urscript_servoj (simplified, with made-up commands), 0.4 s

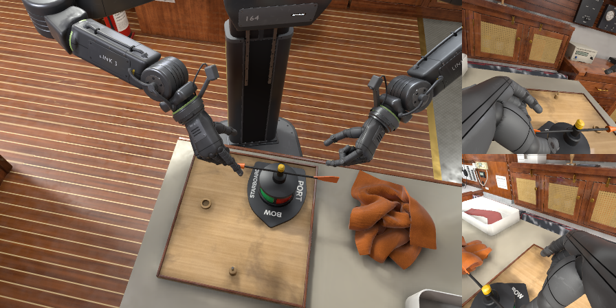R joints 101 70 -106 126 68 -34 81, 488 -146 225, -1 64 -77, 100 0 -1, 59, tips 12 -11 103, 13 86 105, 5 37 62, -8 34 55, -18 34 49. L joints 96 56 -117 118 46 -8 105, 485 59 182, -14 -81 -57, -99 17 0, 24, tips 13 -14 104, 13 -64 105, 5 -36 62, -9 -33 55, -18 -33 50. Torso joints 744. Base. Camera 878 -192 842, -53 5 -85, 11 99 -1
right: servoj([1.7563, 1.2216, -1.8518, 2.1933, 1.1948, -0.5882, 1.4181])
right: rq_move(67)
right: set_thumb([0.012, -0.011, 0.103])
right: set_index([0.013, 0.086, 0.105])
right: set_middle([0.005, 0.037, 0.062])
right: set_ring([-0.008, 0.034, 0.055])
right: set_little([-0.018, 0.034, 0.049])
left: servoj([1.6731, 0.9858, -2.0373, 2.0625, 0.8079, -0.1399, 1.8339])
left: rq_move(179)
left: set_thumb([0.013, -0.014, 0.104])
left: set_index([0.013, -0.064, 0.105])
left: set_middle([0.005, -0.036, 0.062])
left: set_ring([-0.009, -0.033, 0.055])
left: set_little([-0.018, -0.033, 0.050])
set_torso([0.744])
set_base([0.000, 0.000, 0.0000])

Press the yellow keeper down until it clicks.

right: rq_move(65)
right: set_index([0.013, 0.090, 0.104])
left: servoj([1.7770, 0.9927, -2.1377, 2.0623, 0.8632, -0.0917, 1.8127])
left: rq_move(167)
left: set_thumb([0.013, -0.009, 0.104])
left: set_index([0.013, -0.069, 0.105])
